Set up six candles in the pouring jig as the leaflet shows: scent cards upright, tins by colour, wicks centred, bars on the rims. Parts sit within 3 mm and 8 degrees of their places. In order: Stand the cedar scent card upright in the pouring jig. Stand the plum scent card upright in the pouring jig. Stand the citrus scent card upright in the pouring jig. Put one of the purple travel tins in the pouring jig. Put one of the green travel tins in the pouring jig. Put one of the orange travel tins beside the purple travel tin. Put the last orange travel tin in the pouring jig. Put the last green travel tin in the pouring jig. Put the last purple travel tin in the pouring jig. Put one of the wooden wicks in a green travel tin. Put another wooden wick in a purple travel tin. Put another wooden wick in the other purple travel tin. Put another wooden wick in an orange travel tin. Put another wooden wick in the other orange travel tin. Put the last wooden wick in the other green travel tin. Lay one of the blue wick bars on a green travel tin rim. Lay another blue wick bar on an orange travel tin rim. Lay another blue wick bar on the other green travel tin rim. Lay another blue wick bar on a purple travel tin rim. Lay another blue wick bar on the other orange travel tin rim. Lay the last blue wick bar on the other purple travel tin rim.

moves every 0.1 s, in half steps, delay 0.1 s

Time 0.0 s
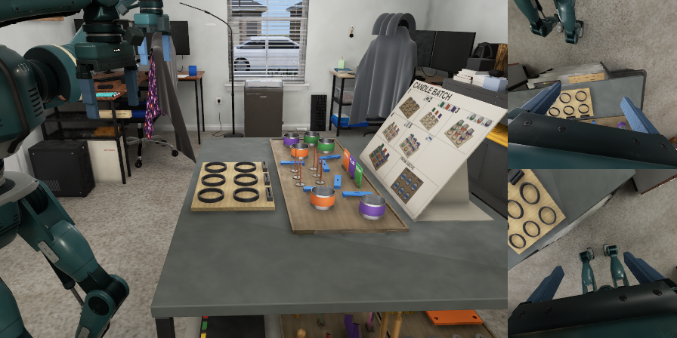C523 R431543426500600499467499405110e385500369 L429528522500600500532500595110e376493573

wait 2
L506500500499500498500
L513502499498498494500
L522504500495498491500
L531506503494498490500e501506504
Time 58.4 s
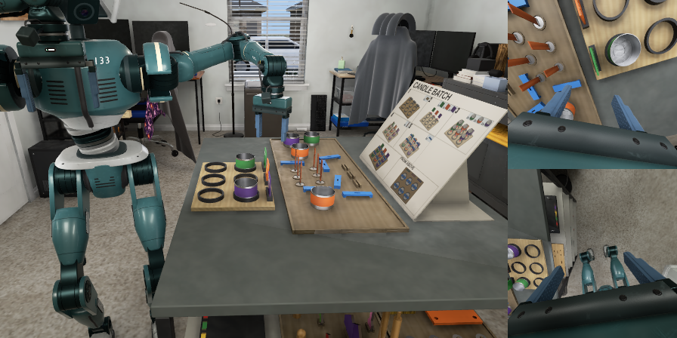C523 R403543431499600500405499470110e329499435 L517584518499600500412499547074e488521585

L592500561
L584508556
L569526546
L549538533
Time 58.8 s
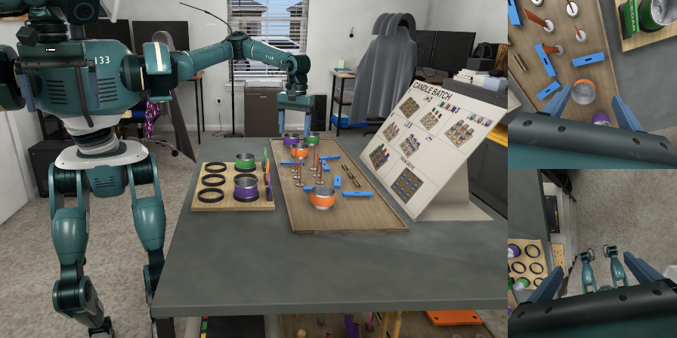C523 R403543431499600499405499470110e329499434 L535585531499600500412499547074e487521586

L524538517
L506528504e504510499
hold
hold
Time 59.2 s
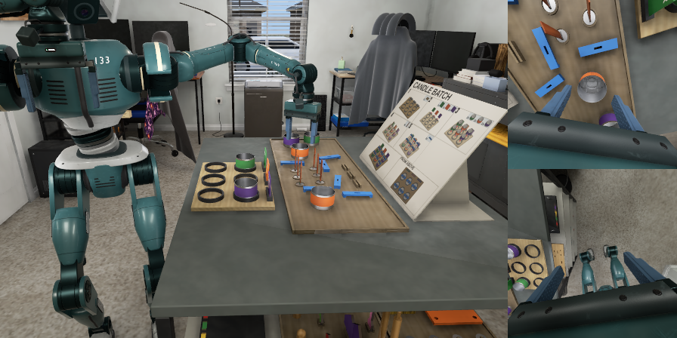C523 R403543431499600500405499470110e329499434 L540592534499600500412499547074e488522585

L499500498
hold
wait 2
L500512500
L499526498
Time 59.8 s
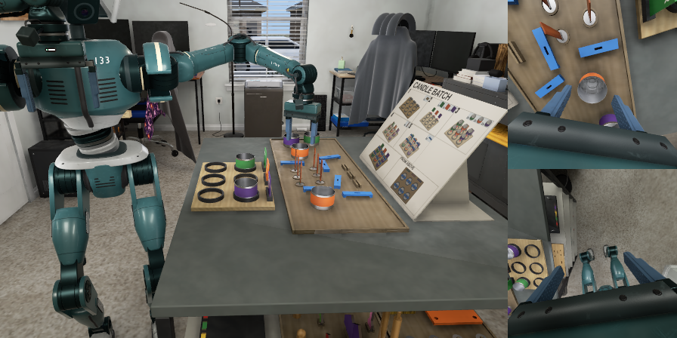C523 R403543431499600499405499470110e329499435 L540592534500600500412500547074e488523585

L499536498
L499538498499498498500
L500532500
L500522500
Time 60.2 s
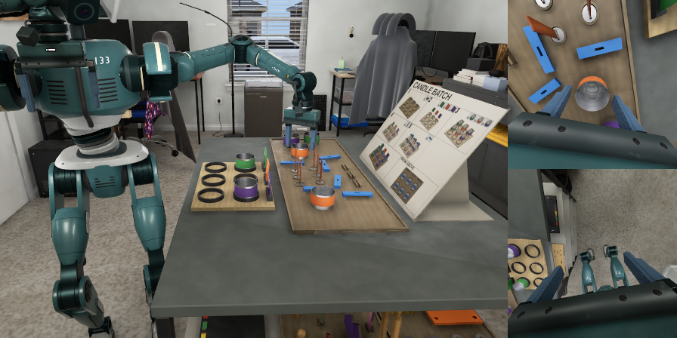C523 R403543431499600499405499470110e329499435 L540599533500600500411500546074e489523584

L500510500
hold
hold
L501500502500500500473
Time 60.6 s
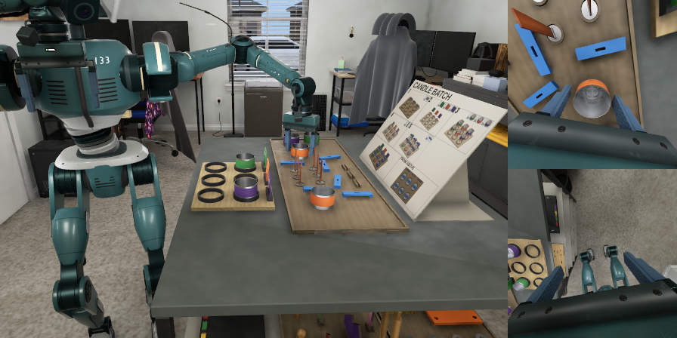C523 R403543431499600499405499470110e329499435 L540602533500600500411500546074e490524584

hold
L500500500
hold
hold
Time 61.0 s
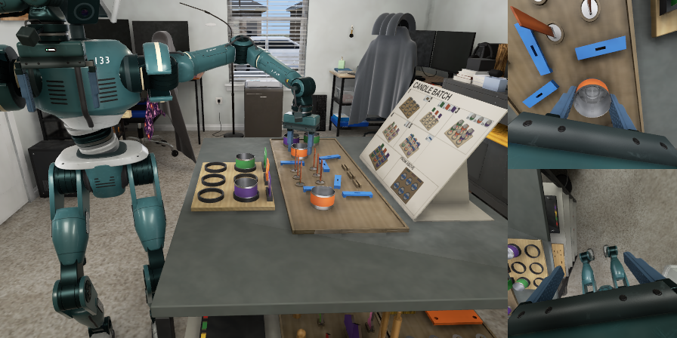C523 R403543431499600499405499470110e329499435 L540602533500600500411500546057e490523584

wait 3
L500486500
L500468500
L500444500
L497426497e491496510
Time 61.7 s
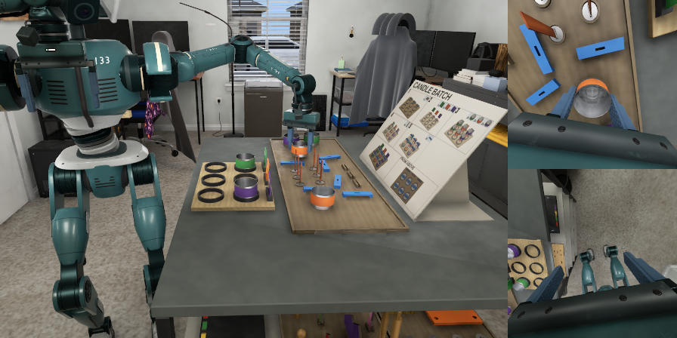C523 R403543431499600499405499470110e329499435 L540599533500600500411500546057e489523584

L483420479
L464424456
L444452434
L432482419
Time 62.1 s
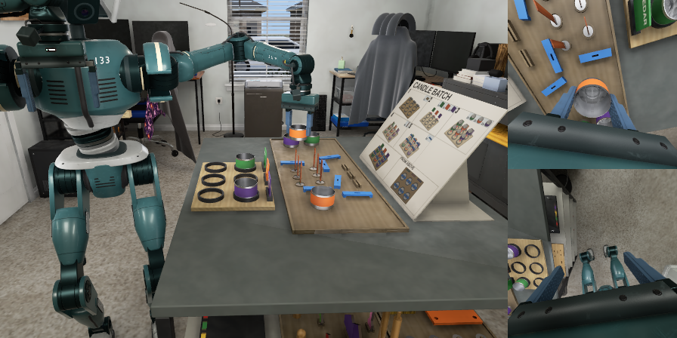C523 R403543431499600499405499470110e329499435 L536583529501600500411501546057e488521586

L428498412
L430500413
L428500412
L428500412
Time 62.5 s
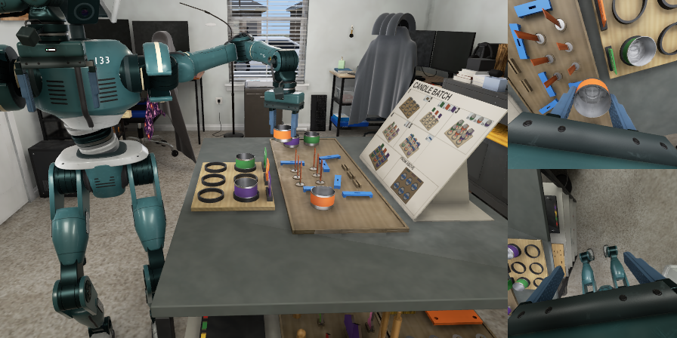C523 R403543431499600499405499470110e329499435 L522580511500600500411500546057e492522580

L428500412498502501500
L428500414
L429508416
L435520420
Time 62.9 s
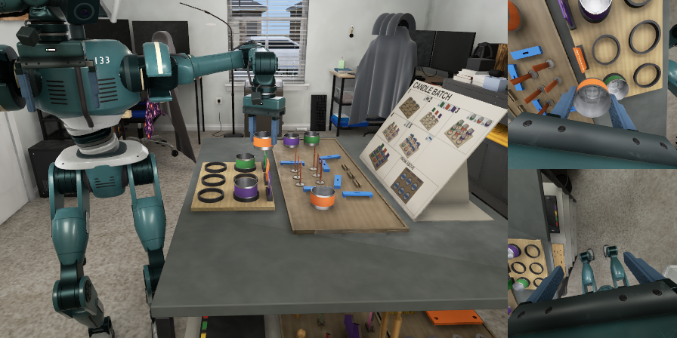C523 R403543431499600499405499470110e329499435 L506580492500600500412500547057e501529567

L452546441
L473568468
L489564489497500499500
L497544497
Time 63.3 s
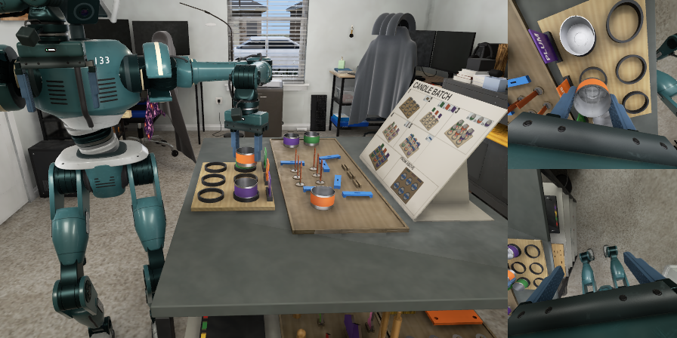C523 R403543431499600499405499470110e329499435 L496590480500600500411500547057e505538554

L500522500
hold
hold
hold
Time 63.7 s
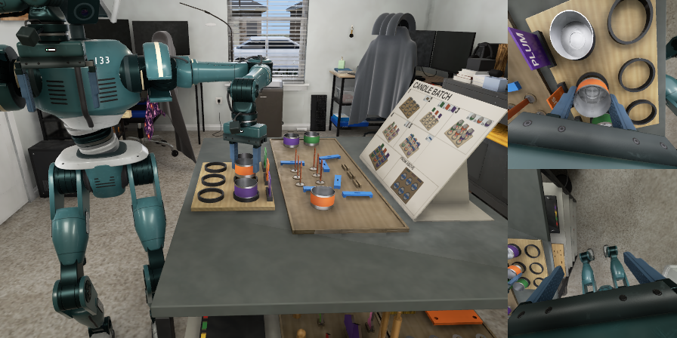C523 R403543431499600499405499470110e329499435 L495596479501600499411501547057e505538554

hold
L500502500502500499500
L502504499503500501500
L502506499503500501500
L500508500
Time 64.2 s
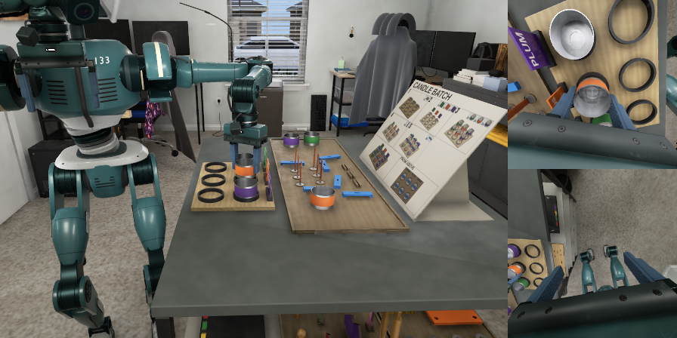C523 R403543431499600500405499470110e329499435 L496596479500600500411500546057e506539553

L498510501
L500512500
L500512500
L499510498
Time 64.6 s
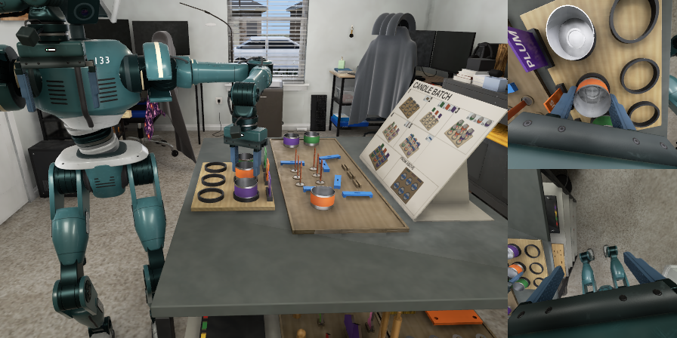C523 R403543431499600499405499470110e329499435 L496598479500600501411500546057e506539553

L500510500
L500510500
L500508500
hold
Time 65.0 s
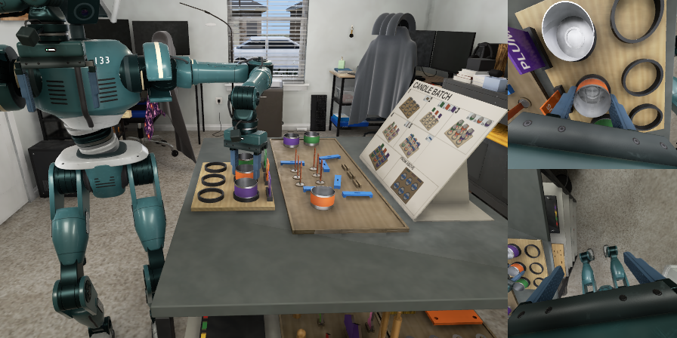C523 R403543431499600499405499470110e329499435 L496600479500600501411500546057e506540553

hold
L500500500
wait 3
L500500500500500500510
L500500500500500500508
hold
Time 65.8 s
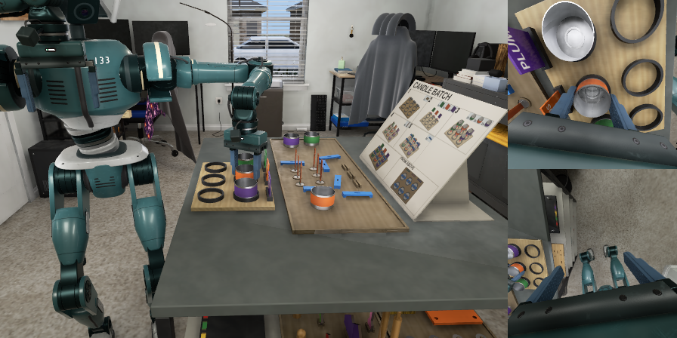C523 R403543431499600499405499470110e329499435 L495600479500600501411500546063e506540553

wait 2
L500492500
L499480498
L499458498
L501440497500500500509
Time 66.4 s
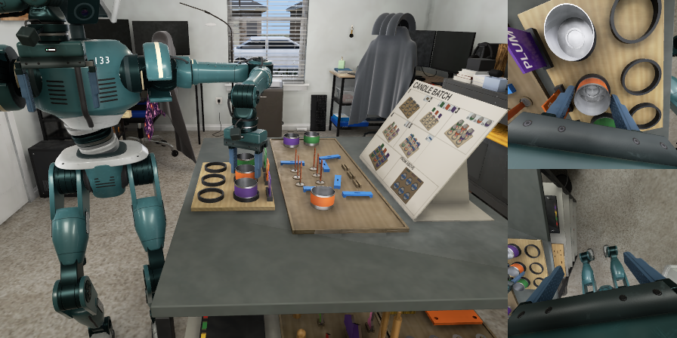C523 R403543431499600499405499470110e329499435 L496599479500600501411500546065e506539553

L521432488
L541432473
L563456459
L578484446
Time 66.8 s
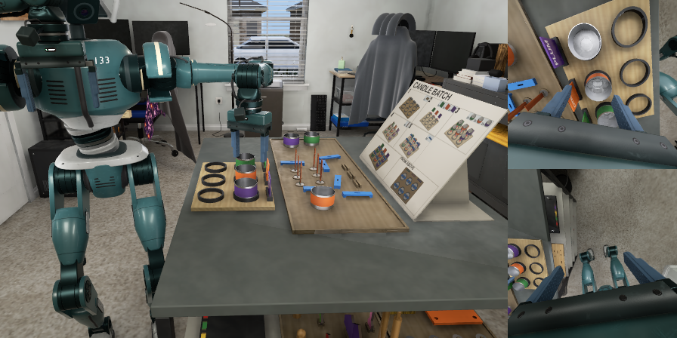C523 R403543431499600499405499470110e329499435 L500585477500600500411500546074e506540550

L585502442
L587506441
L587506443
L587506443
